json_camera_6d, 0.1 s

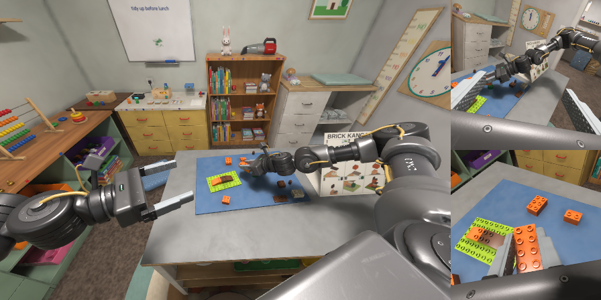R 95 72 743, -63 9 77, 65 -49 59, 30. L -109 68 350, 85 -23 48, 52 48 -70, 110. Base. Camera 1408, 0 -77 -64
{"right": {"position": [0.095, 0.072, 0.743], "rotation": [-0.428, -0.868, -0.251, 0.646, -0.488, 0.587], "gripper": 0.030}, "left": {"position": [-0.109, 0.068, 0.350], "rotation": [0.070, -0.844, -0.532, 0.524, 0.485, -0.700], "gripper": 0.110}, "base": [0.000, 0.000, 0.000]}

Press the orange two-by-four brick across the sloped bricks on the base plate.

{"right": {"position": [0.075, 0.074, 0.737], "rotation": [-0.484, -0.818, -0.313, 0.504, -0.552, 0.664], "gripper": 0.020}, "left": {"position": [-0.109, 0.068, 0.350], "rotation": [0.069, -0.844, -0.533, 0.524, 0.485, -0.700], "gripper": 0.110}, "base": [0.000, 0.000, 0.000]}
